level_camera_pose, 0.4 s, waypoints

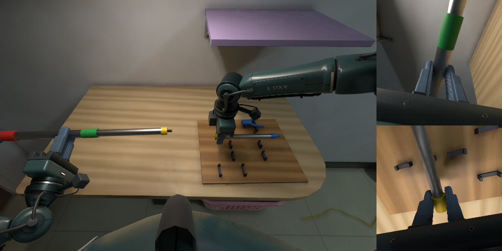R 107 458 386, -1 100 4, 1 4 -100, 20. L -322 348 303, -6 -17 98, -2 98 17, 21. Base. Head -3 46. Camera 527, 0 72 70, 100 0 0
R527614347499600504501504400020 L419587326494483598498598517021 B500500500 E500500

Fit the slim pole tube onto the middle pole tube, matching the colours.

R507594335497590544504544410000 L419587326494482598498598517000
